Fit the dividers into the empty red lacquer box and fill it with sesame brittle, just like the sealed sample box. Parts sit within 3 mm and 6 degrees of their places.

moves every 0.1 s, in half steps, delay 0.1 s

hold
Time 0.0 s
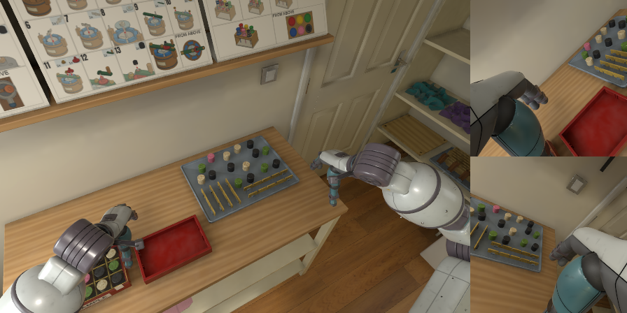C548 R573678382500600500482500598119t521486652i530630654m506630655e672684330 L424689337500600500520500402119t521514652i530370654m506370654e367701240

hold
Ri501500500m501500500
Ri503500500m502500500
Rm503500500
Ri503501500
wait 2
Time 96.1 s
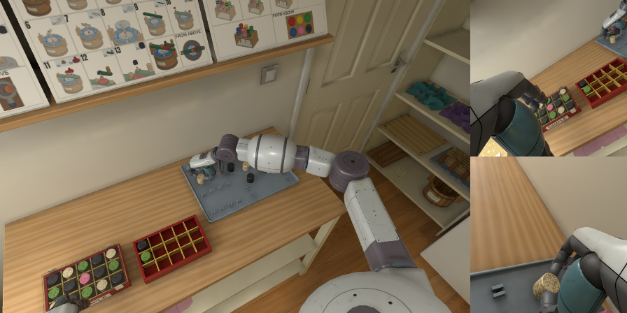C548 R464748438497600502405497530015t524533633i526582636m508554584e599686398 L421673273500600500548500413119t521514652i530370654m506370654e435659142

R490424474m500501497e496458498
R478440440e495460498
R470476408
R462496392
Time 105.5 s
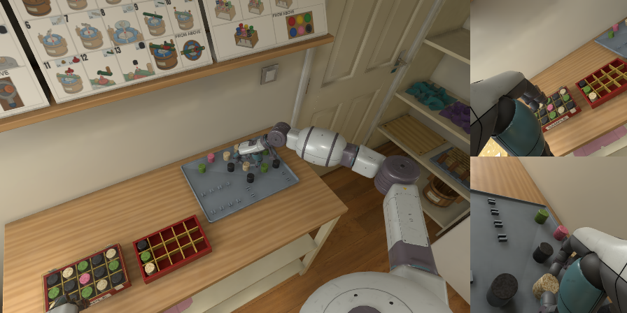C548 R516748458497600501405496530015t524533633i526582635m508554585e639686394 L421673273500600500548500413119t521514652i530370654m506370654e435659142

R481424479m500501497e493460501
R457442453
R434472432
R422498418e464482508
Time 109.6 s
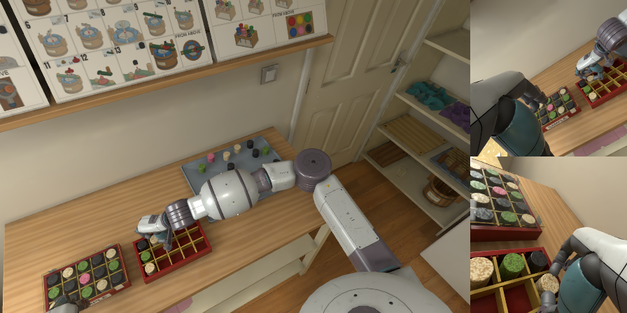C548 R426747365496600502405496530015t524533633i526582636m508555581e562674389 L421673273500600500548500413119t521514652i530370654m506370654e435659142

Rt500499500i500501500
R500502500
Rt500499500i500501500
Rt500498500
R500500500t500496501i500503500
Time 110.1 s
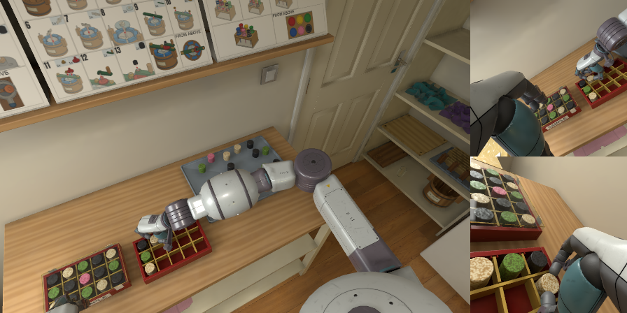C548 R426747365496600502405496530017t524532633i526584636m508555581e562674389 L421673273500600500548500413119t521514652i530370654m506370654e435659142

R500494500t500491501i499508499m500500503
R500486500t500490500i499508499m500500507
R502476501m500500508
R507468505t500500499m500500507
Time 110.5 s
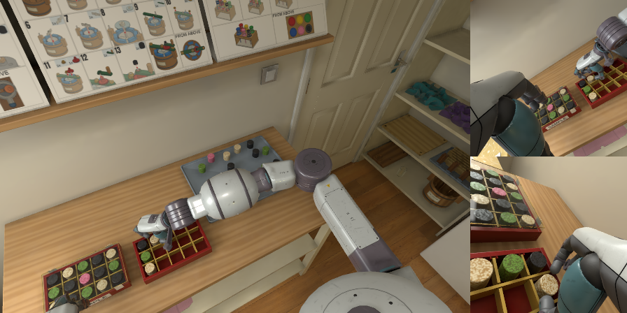C548 R426746365496600502405496530028t524524634i525590635m508554584e563673389 L421673273500600500548500413119t521514652i530370654m506370654e435659142

R527464523m500500505e529476508
R551466542t500503500i500499500e556472516
R574476561e581486524
R583486569e592494525
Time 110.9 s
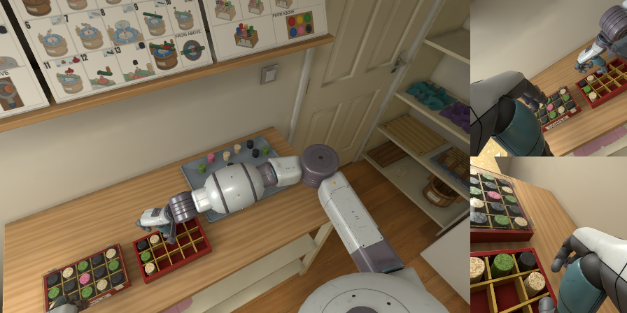C548 R432740369496600503405496530029t524524633i525592635m508554592e569669391 L421673273500600500548500412119t521514652i530370654m506370654e435660142

R588504573e594508524
R585498574e599500519
R588502573e594506515
R587500571e594502510
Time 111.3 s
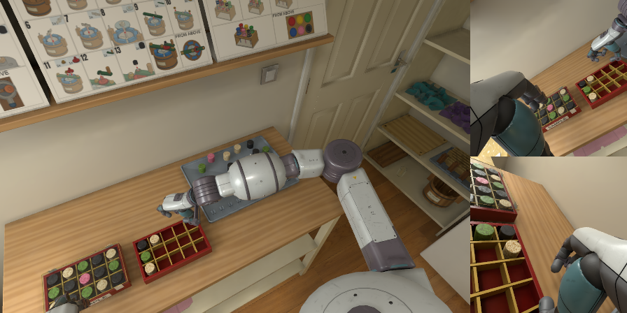C548 R449738383496600502405495530028t524525633i525591635m508554592e588669396 L421673273500600500548500413119t521514652i530370654m506370654e435659142

R587500571e589502506
R588500573e592508503
R588500573e590508500
R586500573e582508497
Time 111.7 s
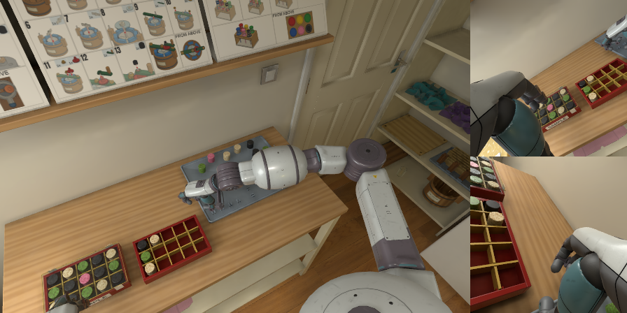C548 R467738398496600502405495530028t524525633i525591635m508554592e608670397 L421673273500600500548500413119t521514652i530370654m506370654e435659142

R586500573e581510494
R586500573e583510490
R586500573e575510489
R586498573e574508486
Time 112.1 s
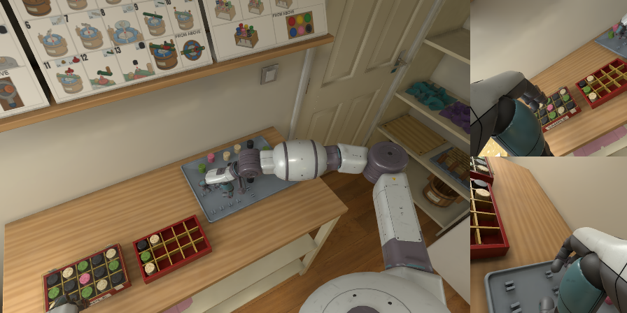C548 R485739412496600502405496530028t524525633i525591635m508554592e626672396 L421673273500600500548500412119t521514652i530370654m506370654e435660142

R587504571e567512486
R586498573501500498500
R585498574
R585504570e557518484
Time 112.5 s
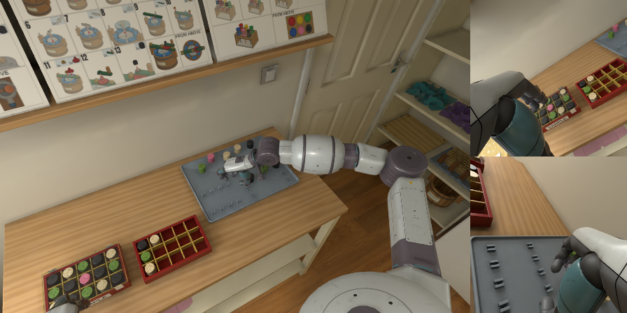C548 R505738429496600502405496530028t524525633i525591635m508554592e643676392 L421673273500600500548500413119t521514652i530370654m506370654e435659142

R573512562e543514486 Le499500502
R557520549e531512489
R533524530
R515528511
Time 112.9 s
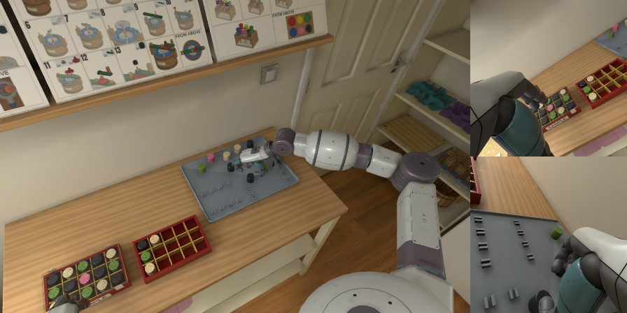C548 R518740440496600502405496530028t524525633i525591635m508554592e650678390 L421672273500600500548500413119t521514652i530370654m506370654e435659142

R502516501
hold
R498500499
hold
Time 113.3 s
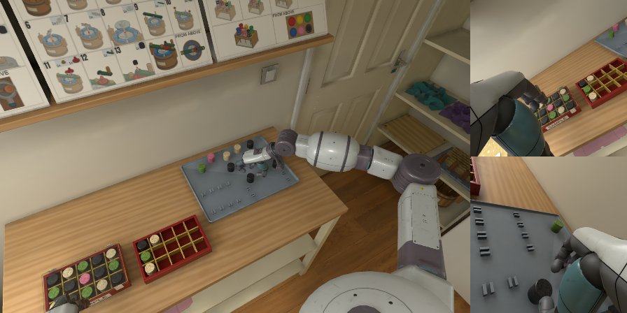C548 R520744441497600502405497530028t524525633i525591635m508554592e651679390 L421673273500600500548500413119t521514652i530370654m506370654e435659142

hold
hold
R500512500t500502500i500497500
R500524500t500504500i500495500
R500530500t500505500
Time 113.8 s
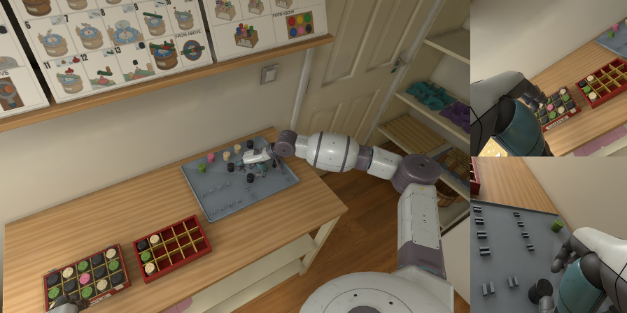C548 R520745441497600502405497530026t524525633i525590635m508554592e651680390 L421673273500600500548500413119t521514652i530370654m506370654e435659142

R500524500t500505500i501495500
R500514500i501495500
Ri501495500
Rt500502500i500495500
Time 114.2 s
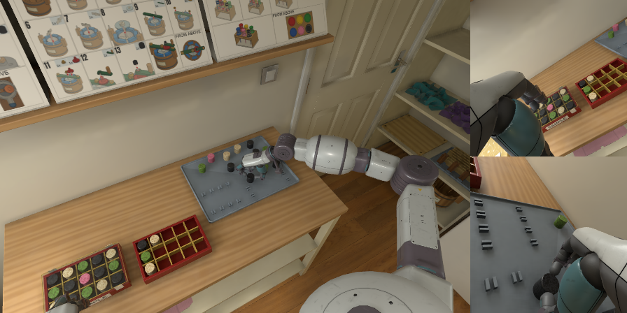C548 R520749441497600502405497530018t524531633i526583635m508554592e650682390 L421673273500600500548500413119t521514652i530370654m506370654e435659142

Rt500498500i499500500
Rt500501499i500499499m500500499
Rt500502499i500498499m500499496
Rt500504499i501496499
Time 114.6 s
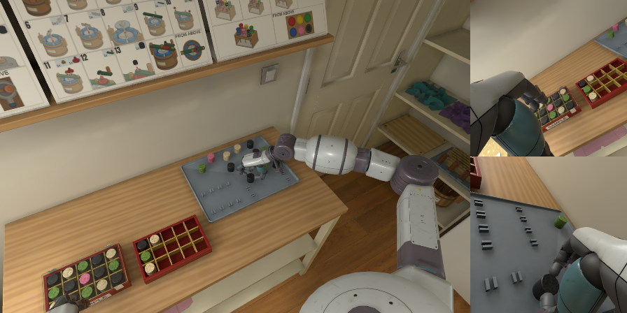C548 R520749441497600502405497530018t524530633i526582635m508554592e650682390 L421673273500600500548500413119t521514652i530370654m506370654e435659142

Rm500500496
Rm500500496
R500498500t500503499i500496499m500500496
R500484500m500500496
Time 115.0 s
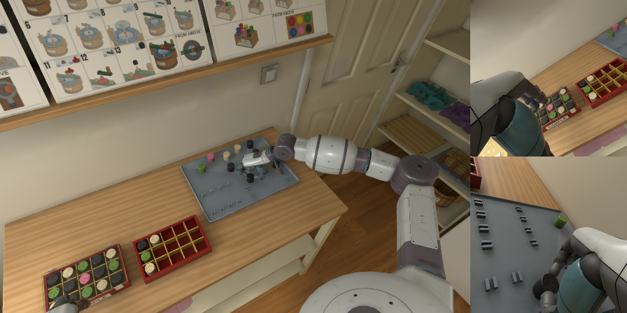C548 R520749441497600502405497530015t524532633i526582635m509554586e650682390 L421673273500600500548500413119t521514652i530370654m506370654e435659142

R498466499t500502499m500500496
R490438489e498472499
R478426475m500501498e491460500
R452444451e475466507
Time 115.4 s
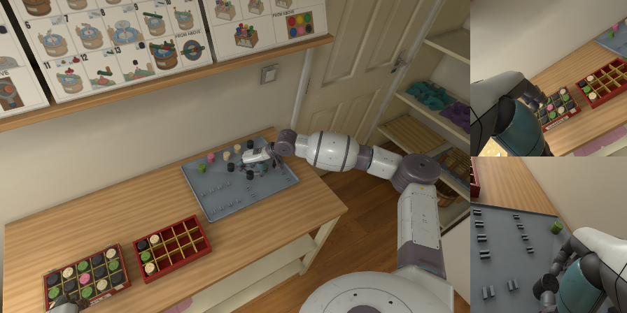C548 R519741440497600502405496530015t525533633i526582636m509554582e650679390 L421673273500600500548500413119t521514652i530370654m506370654e435659142

R428474429e462478512
R417500416e447486516
R414498417e445482515
R415500415e438482517
